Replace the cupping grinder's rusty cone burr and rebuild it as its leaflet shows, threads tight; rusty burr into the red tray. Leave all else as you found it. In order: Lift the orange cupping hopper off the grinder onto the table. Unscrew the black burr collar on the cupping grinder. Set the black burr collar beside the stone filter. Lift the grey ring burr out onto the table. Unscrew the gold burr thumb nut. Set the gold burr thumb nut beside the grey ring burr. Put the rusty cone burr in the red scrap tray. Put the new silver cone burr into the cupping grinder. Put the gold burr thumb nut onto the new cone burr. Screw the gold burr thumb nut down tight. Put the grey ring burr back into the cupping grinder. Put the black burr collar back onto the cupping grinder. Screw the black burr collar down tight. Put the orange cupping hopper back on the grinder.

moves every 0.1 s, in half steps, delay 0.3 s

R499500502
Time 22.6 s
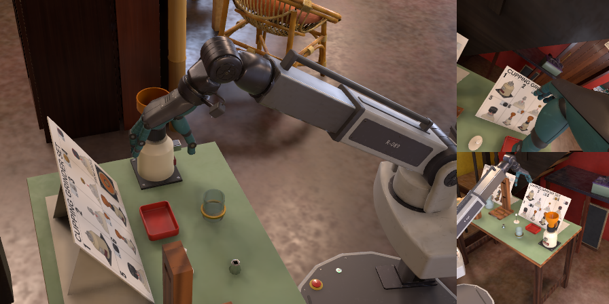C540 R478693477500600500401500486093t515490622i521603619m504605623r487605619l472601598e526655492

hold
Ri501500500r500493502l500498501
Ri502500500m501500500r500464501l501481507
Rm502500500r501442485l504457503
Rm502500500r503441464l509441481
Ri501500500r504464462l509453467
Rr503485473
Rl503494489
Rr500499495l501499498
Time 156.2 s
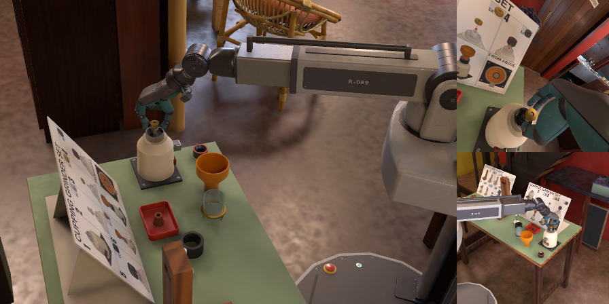C540 R465741562501600501400501500032t515524622i524571623m506571623r491532578l482532570e517688560

R499498502496398500500
R498498503498398499500t500501500i500498500m500499500
R499498502498398499500t500505500i500494500m500495500
R499498502498398496500
R499498502499398497500t500504500i499494499m500495500
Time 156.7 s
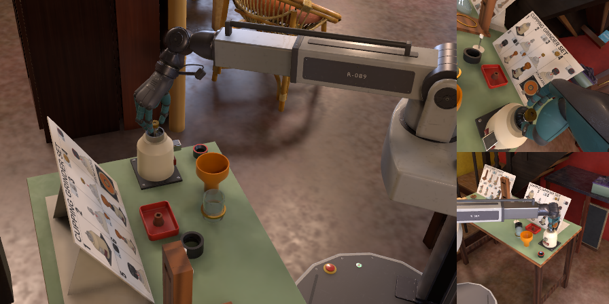C540 R465741562499600501442501419032t515524622i524571623m506571623r491532578l482532570e502688579

R499498502499400497500t500504500i499494499m500495500
R499498502499418497500t499499500m500495500
R499500502499438497500i500502500m500495500
R499500502499466497500t499501500m500499500
R499500502499488497500t500509498i500498500m500497499r500499498l501500500
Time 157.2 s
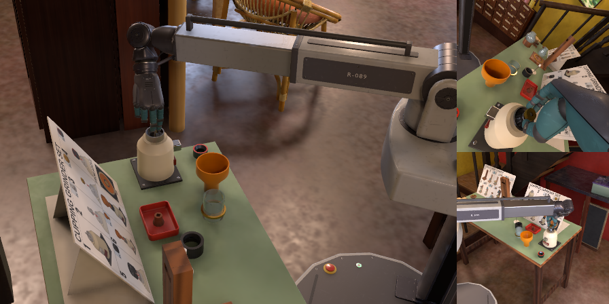C540 R466741562498600500532501405020t516529622i524563623m506564623r491532578l482532570e478688580

Rt502516495i499493499m500494497r500499496l501500497
R501498503501500498500t501511497i499495499m500495498l502499496
Rt501509497r500499496l502499496
R501498503500504500500t502512497i499495499m500494498r500499496l502500496
R501500503500524500500t502513496i499494499m499494497r500499496l501499496
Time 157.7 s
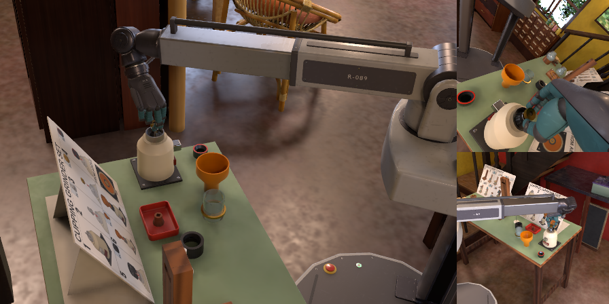C540 R465741562499600499558500418017t515530622i524563623m506562623r491531577l482532569e471688577

R502500501500548500500r500499496l501499496
R502500501500572500500t502514495i499493498m500493496r500499496l501499496
R502500501500592500500t503516494i499492498m500493497r500499496
R502500501499602502500t504518493i499491498m500492497r500499496
R502498501499604502500r500499496l500501499
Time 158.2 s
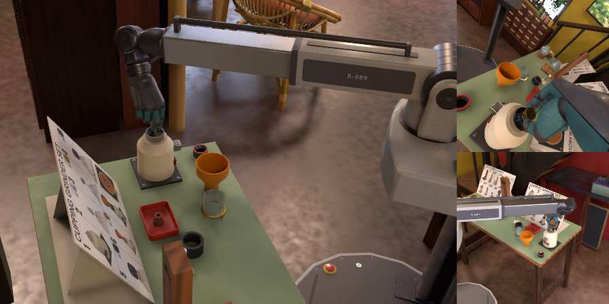C540 R465741562500600500547500412017t514530622i523563623m506561623r492530572l484530563e474688579

R502498501499604502500r500500496l500501499
R502500501499604502500l500501499
R502500501499604502500
R500500500501604503500r500500497
R500500500501604503500
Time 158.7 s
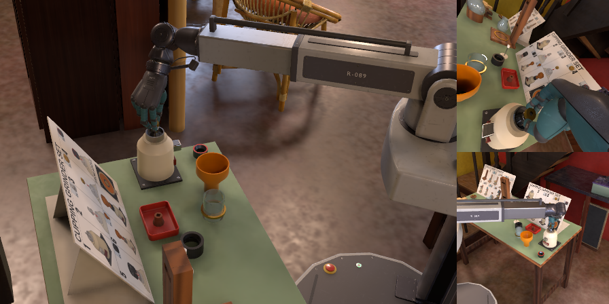C540 R465741562501600500455501411016t513530621i524562623m506561622r492528567l484530558e497688581

R502500501501604503500
R500500500502602501500
R501500498502604501500
R501500498502604501500
R500500500502604501500t506518494
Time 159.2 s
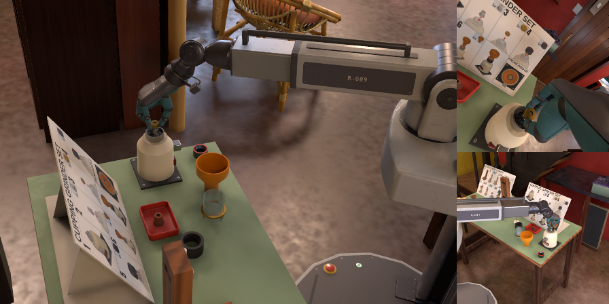C540 R465741562501600499401501486015t514531621i524562623m506561622r492528565l483531557e516688565

R498500499502604501500
R498500499502604501500
R498500499501604498500
R497500501501604498500
R497500501501604498500
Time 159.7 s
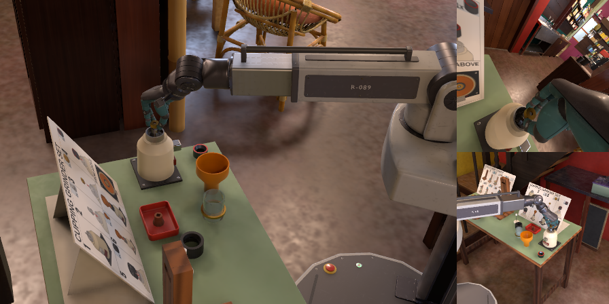C540 R465741562500600499432501573016t514531621i524562623m506561622r492528565l483531557e512688544

R497500501501604498500
R497500501501604498500
R497500501499602497500
R497498501498584499500
R496498502498562499500t503514495i499493498m500495498
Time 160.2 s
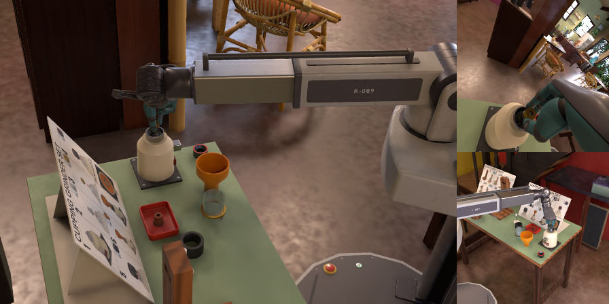C540 R466741562499600500520500598016t515531622i524562623m506560622r492528565l483531557e489688535

R498500503499534497500t501505499i499497500m500498500r500500499
Rt500499500i499500500m500500499r500499500l499500500
R498500503500498500500i500501500m500500499r499500500l499500500
R499500502500492500500t501499500m500500499r500501500l501500500
R499500502500474500500i500501500m500501500r500501500l501500500
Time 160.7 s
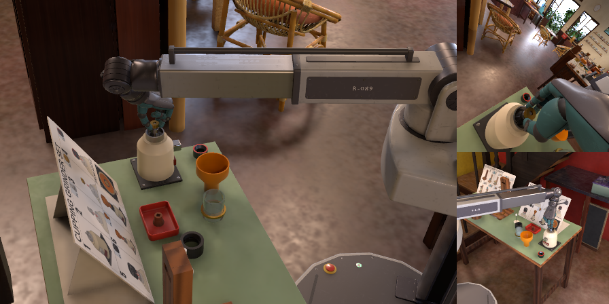C540 R466741562500600500576500565017t515530622i524563623m506561623r492528565l483531557e472689541

R498500503500452500500t501497500i500503500m500503500
R499500502500426500500t500494500i500507500m500508500r500500503l500500504
R501500503500408500500t500495500m500508500l500500509
R501498503500400500500t500498500m500505500r499502509l500500506
R500498500499398502500l500500506
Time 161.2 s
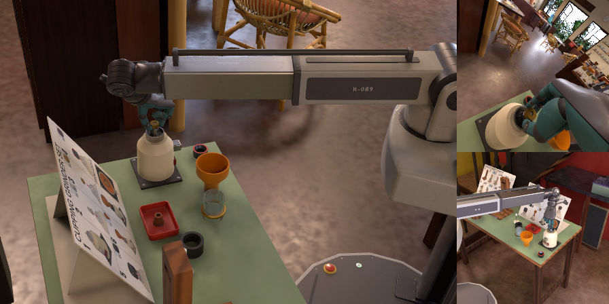C540 R465741562500600500563500578021t515528622i524565623m506564622r492529565l483531556e476689538

R500500500501398503500r499502506l500502507
R501500503501396503500
R501498503499396502500r500501502
R501498503499398502500r500500501l500501502
R502500501499400502500l500500502
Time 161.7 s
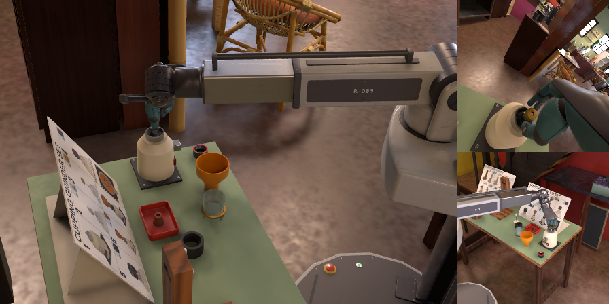C540 R465741562501600500477500597032t515524622i524571623m506571622r491531575l483531566e499688536

R501500503498398503500
R499500502498398503500l500500501
R498498503498398503500
R500498504497398501500
R500500504497396501500
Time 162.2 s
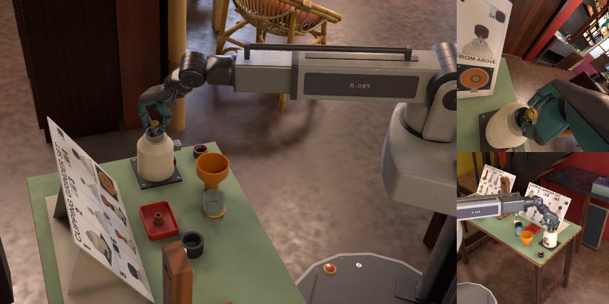C540 R465741562502600501411501547032t515524622i524571623m506571622r491532578l482532570e516688551

R499500502497396501500
R497498501496398500500
R499498502497398498500
R499498502498398499500t500502500i500497500
R499498502498398499500t500505500i500494500m500496501
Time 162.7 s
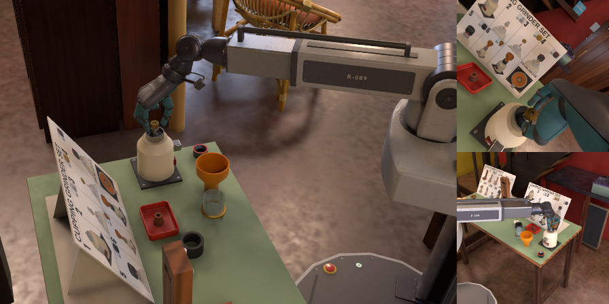C540 R465741562500600502416501446032t515524622i524571623m506571622r491531579l482532570e511688572

R499498502498398496500i500493500
R499500502498398496500t500504500i500493499m500496500
R499498502499400497500t500504500i500493499m500494500
R499498502499416497500t500499500m500494500
R499498502499438497500i500501500m500495500
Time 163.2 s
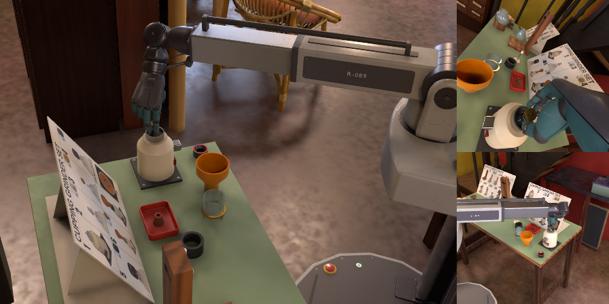C540 R465741562499600501495501400024t515528622i524566623m506568623r491531579l482532570e487688582

R499498502499466497500m500494500
Rt500504499i499497499m500498499
R501500503t500510498i499493499m500496498r500499497l501500498
Rt500510497r500499496l502499496
R501500503500504500500t501512496i499493498m500494497r500499496
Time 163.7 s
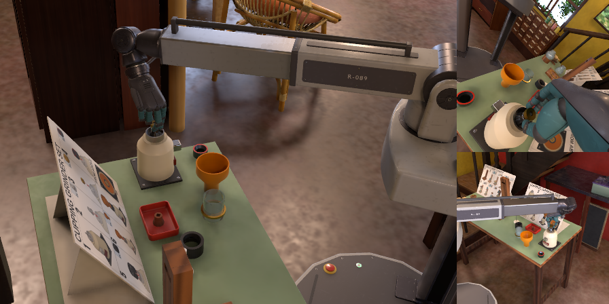C540 R465741562499600500557500418020t515527622i524563623m506562624r491531579l482532570e471688577

R501500503500522500500t502513496i498492498m500493497r500499496l501499496
R501500503500548500500r500499496l501499496
R499500502500574500500t502514496r500499496l501499496
R499500502500594500500t503516495i499491498m499492497r500499496l501500496
R501500503499602502500t503518494i499490497m499491496r500499496l501500497
